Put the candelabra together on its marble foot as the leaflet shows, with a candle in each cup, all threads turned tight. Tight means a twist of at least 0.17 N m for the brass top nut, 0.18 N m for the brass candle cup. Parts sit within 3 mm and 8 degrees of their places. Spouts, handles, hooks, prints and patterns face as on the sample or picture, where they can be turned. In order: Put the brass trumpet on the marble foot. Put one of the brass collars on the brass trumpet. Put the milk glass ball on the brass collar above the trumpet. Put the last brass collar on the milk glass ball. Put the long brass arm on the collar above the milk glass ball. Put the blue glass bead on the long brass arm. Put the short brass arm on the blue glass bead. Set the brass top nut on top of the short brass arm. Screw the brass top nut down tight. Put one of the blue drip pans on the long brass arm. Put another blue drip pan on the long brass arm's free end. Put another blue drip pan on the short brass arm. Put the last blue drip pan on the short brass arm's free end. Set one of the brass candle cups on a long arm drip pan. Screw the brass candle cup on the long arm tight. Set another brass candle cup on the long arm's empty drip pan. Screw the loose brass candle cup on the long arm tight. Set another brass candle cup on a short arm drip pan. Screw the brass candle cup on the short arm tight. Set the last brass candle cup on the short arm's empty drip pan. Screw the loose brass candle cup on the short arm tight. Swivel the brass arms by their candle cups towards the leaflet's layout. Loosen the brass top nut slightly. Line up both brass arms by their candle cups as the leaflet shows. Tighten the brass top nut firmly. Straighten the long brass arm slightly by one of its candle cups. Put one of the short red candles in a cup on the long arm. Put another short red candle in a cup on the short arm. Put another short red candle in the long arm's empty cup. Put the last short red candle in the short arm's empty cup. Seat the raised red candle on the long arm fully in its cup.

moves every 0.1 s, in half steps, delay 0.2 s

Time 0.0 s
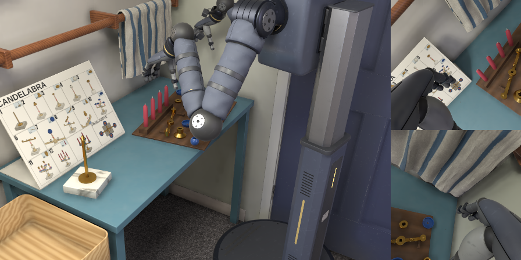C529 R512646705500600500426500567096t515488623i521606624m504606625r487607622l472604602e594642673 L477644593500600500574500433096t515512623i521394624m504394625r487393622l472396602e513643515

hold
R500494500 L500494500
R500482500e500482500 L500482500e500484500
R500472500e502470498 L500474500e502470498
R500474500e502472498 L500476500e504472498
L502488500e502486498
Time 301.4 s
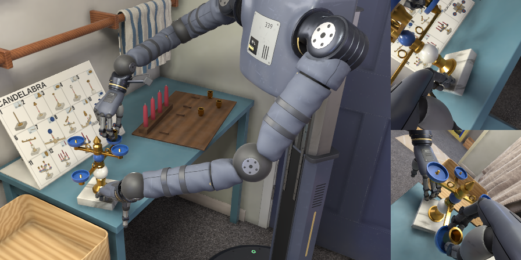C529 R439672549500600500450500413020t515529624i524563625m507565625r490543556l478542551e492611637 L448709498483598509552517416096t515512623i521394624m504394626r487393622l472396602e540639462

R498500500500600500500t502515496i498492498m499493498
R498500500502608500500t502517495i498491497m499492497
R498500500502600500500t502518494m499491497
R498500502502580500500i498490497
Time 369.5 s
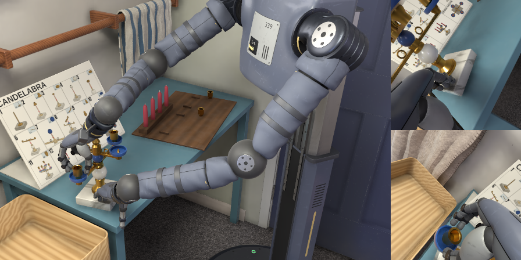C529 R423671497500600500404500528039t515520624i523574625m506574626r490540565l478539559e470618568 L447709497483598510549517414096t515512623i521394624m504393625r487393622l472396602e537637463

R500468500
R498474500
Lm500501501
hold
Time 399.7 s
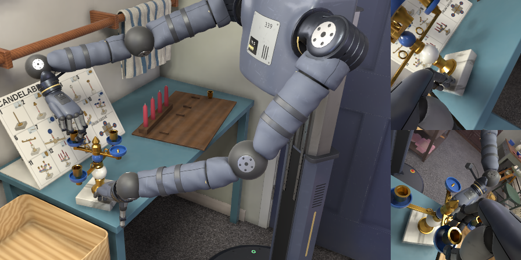C529 R413661528500600500582500443031t515524624i523570625m506570625r490540566l478539559e460601571 L447708496484598509549516414096t515512623i521394624m504393625r487393622l472396602e537637462

Rt500502500i500498500m500498500
Rt500505500i500496500m500496500
R500498498500498500500m500496500
Rt500504500i500496500m500496500
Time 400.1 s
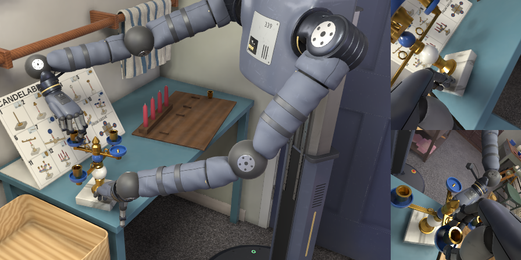C529 R413661529500600501582501443031t515524624i523570625m506570625r490540566l478539559e460601571 L447708497484598509549516414096t515512623i521394624m504393625r487393622l472396602e537637462

R500500500500498500500t500499500i500496500m500496500
Ri500496500m500496500
R500500500500502500500i500501500m500495500
R500500500500524500500t500501500i500499500m501500500
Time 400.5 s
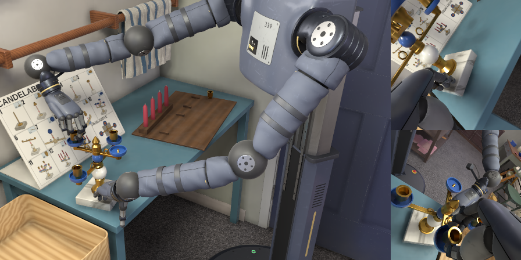C529 R413661529500600501583501444023t515528624i523566625m506565625r490540566l478539559e460600570 L447708497484598509549516414096t515512623i521394624m504393625r487393622l472396602e537637462

R500500502500550500500t500507499i500497499m500498499r500500499l501500499
R500500504498576500500t501512497i499494498m500497498r500500497l501500497
R500500502498596500500t502515496i499493498m499494497
R502500502500606500500r500500497l501500497
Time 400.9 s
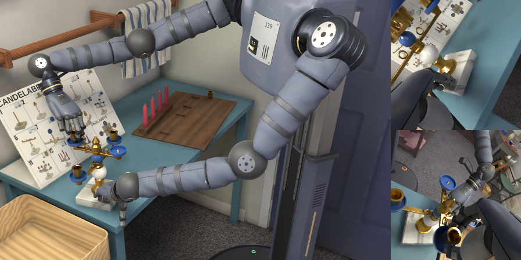C529 R413661528500600501571501430022t514527624i524564625m506563625r490540566l479539559e462605577 L447708496484598509549516414096t515512623i521394624m504393625r487393622l472396602e537637462

R502498500500608500500i499492498m500494498r500500497l500500498
R502498500498606500500r500500497l500500498
R504500498498602502500r500500497l500500498e553546546
R504500498500602502500r500500497l500501498e551550516
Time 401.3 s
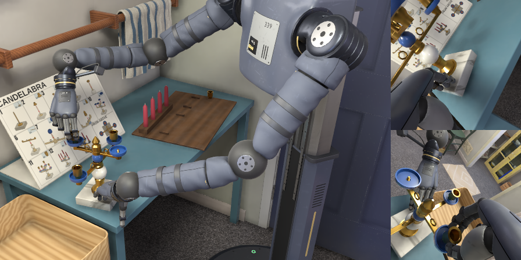C529 R413661529501600502503502400019t514529624i524564625m506562625r490540562l479539556e472619598 L447708497484598509549516414096t515512623i521394624m504393625r487393622l472396602e537637462

R504498498500604500500
R502500496500604500500t504513497r500501498l500501498
R502500496500606502500
R502498496500608502500
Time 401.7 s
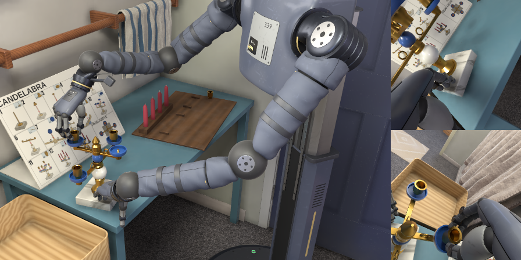C529 R413661529501600501432501427019t514529624i524564625m506562625r490540559l479540553e482629603 L447708497484598509549516414096t515512623i521394624m504393625r487393622l472396602e537637462

R500500496500608500500r500501499l500501499
R500500494500608500500
R500500494502608500500e496498395
R500500494502596500500r499501499
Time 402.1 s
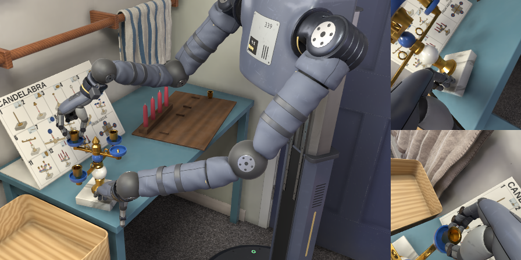C529 R413661529501600499400501499019t514529624i524563625m506562625r490541557l478541552e488636589 L447708497484598509549516414096t515512623i521394624m504393625r487393622l472396602e537637462

R498498496502578500500
R498498496502552500500
R498498496502522500500
R498498496
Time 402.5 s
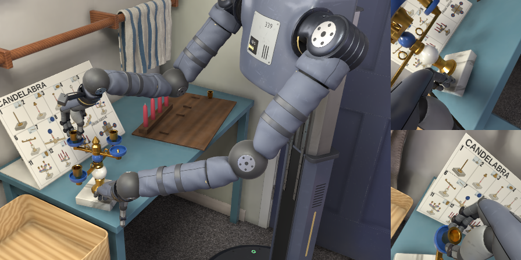C529 R414661529500600499424501565019t514528624i524563625m506561625r490542556l478542551e487635569 L447708497484598509549516414096t515512623i521394624m504393625r487393622l472396602e537637462

hold
Rr500501500
Rt502506499i500497499m500497499
R498498496500498500500t500499500i500501500m500501500r500499500
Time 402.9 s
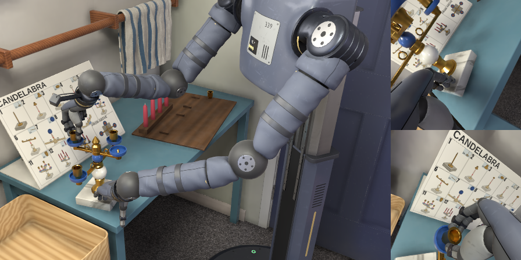C529 R414661529500600499430500572019t514528624i524563625m506562625r490542556l478542551e487634566 L447708497484598509549516414096t515512623i521394624m504393625r487393622l472396602e537637462

R498498496500480500500t500498500i500502500m500502500r500499500
R498500496500454500500t500497500i500503500m500503500
R498500498500428500500t500497500i500504500m500503500e502512572
R500500500500408500500t501497500i500504500m500506500r500499502l500499502
R502500500500398500500i500503500m500506500r500499504l501498503
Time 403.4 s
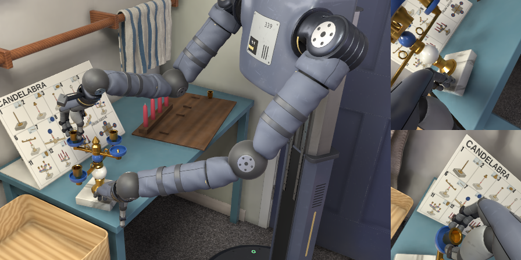C529 R413661528500600499415500553025t514525624i524566625m506565625r490542556l478542551e487636571 L447708496484598509549516414096t515512623i521394624m504393625r487393622l472396602e537637462

R502500500500394500500m500504500l501498505
R500500500500392500500m500501500r500499506
R500500500498392500500
R500500500498394498500r500500504l500500502
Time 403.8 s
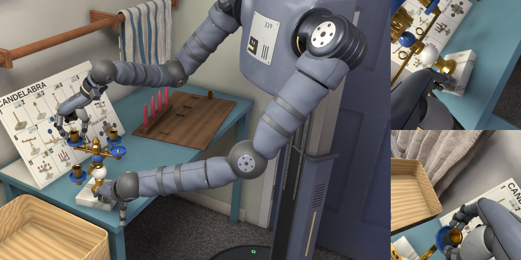C529 R413661528500600501402500478032t514523624i524570625m506571625r490541560l479540555e487636591 L447708497484598509549516414096t515512623i521394624m504393625r487393622l472396602e537637462

R498498500498398498500r500500502
R498498502498400500500t501500500r500500502l500500502
R498500502498398500500
R498500500498396500500
